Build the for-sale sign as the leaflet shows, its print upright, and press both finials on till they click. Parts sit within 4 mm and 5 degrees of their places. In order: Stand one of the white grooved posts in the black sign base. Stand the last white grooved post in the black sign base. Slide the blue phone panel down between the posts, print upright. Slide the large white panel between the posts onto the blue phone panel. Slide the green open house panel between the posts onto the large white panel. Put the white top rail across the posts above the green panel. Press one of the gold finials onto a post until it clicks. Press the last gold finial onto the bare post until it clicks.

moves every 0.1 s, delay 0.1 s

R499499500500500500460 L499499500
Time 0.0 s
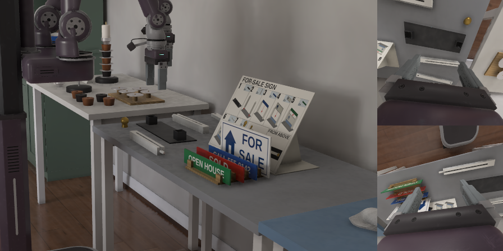C513 R474589763499600500455500590094e440471755 L477582864500600501456500590094e424482849

R499498500500502501460 L495500501500499500500
R498498500500505502460 L488501502500498501500
R497503500499510504486 L474502505500495501500
R495513501499517507500 L459504509499490502500
R493522506501523511500 L446506512499483502500
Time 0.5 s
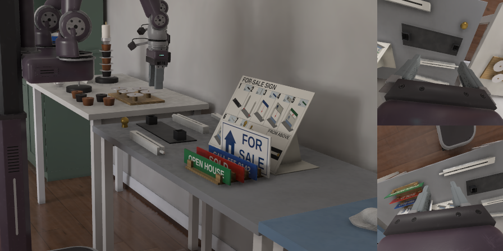C513 R474590763494600499465499594049e442472756 L470583865499600500451499587094e421480849

R491528511505527513500 L437508515500477501500
R489530518507529514500 L433509518500472500500
R487531523507531514500 L430509519501468500500
R487529528507532514500 L431509520501466500500
R488528532507532515500 L432510521501466500500
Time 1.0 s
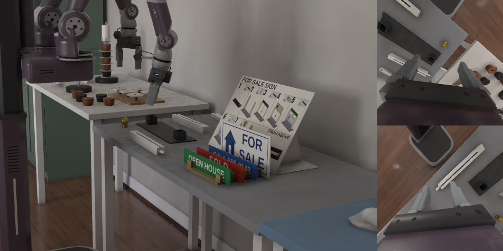C513 R469605771473595515517489598049e457484757 L438587873500600499417500556094e407472854

R490527536508532515500 L434510520501468500500
R492526539508531515500 L439509517501472501500
R492527542509531515500 L450506513501479501500
R492528544510531515500 L465504509501487501500
R493528542510529514500 L479502505500493501500
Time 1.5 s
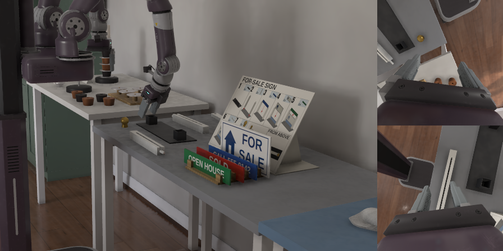C513 R464620791464582544570492571049e468503761 L408592882501600500401501511094e392469862

R493529538509525512500 L490501502500496501500
R495526528507518508500 L496500501
R497522515504510504500 L497500500
R499515504502504501500
R499509501
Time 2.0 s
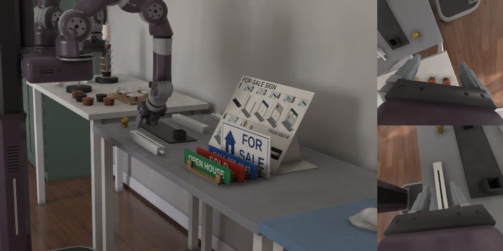C513 R461634805468571563589500545049e472523766 L404593883500600500400500506094e390469864

hold
R499501499
R500500499
hold
hold
hold
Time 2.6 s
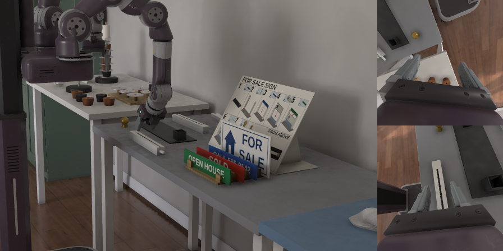C513 R461635805469571564590499544049e472526766 L404593883500600500400500506094e390469864

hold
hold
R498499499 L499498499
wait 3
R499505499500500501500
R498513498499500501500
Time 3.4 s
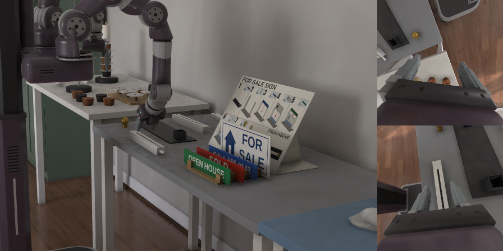C513 R461636805469570564590500544049e472526766 L404592883500600500400500506094e390469864

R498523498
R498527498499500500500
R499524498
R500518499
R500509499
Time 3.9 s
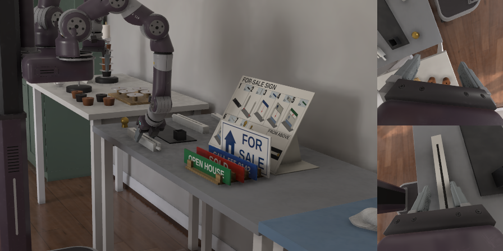C513 R460647805468571563589501545050e473536766 L404592883500600500400500506094e390469864

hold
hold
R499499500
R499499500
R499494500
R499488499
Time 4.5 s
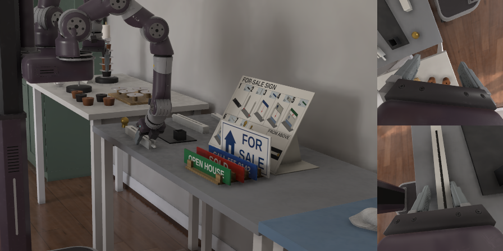C513 R460649805468571563590501544049e473539766 L404592883500600500400500506094e390469864

R499480499
R499474501
R497474508
R493478517500501501500
R488486530
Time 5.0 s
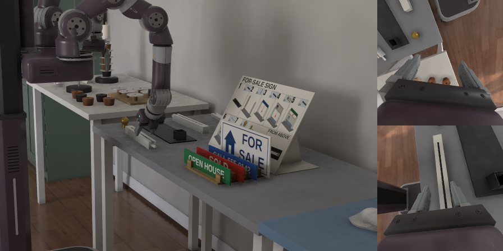C513 R460639806469571563590501544049e472529767 L404592883500600500400500506094e390469864

R485493540501501500500
R485497540
R487498532501501500500
R492498518
R496498508
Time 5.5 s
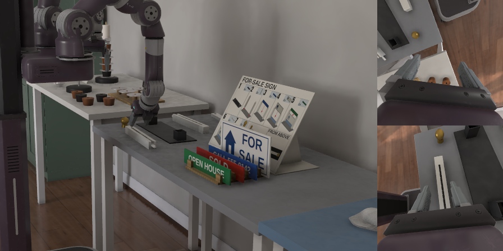C513 R453635823469571563590501543049e464525782 L404592883500600500400500506094e390469864

hold
R500499500
hold
hold
R500506500
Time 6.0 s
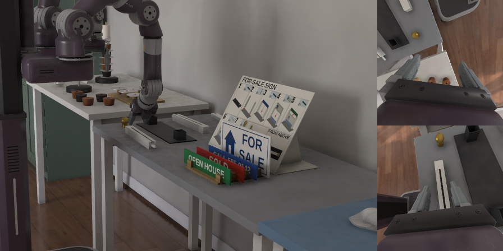C513 R452635825470571563591501542049e463525783 L404592883500600500400500506094e390469864

R501514499500501500500
R501524499
R501528499501501499500
R501526499
R500519499
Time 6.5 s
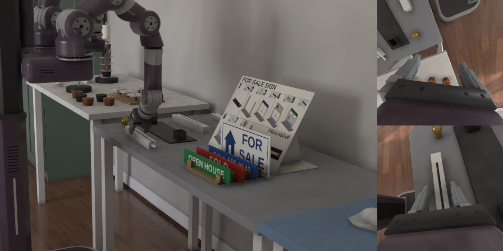C513 R453645825470571564591501541049e464534784 L404592883500600500400500506094e390469864

R499510499
hold
R500499499
hold
R500499499500500500460
R499499499500500500460
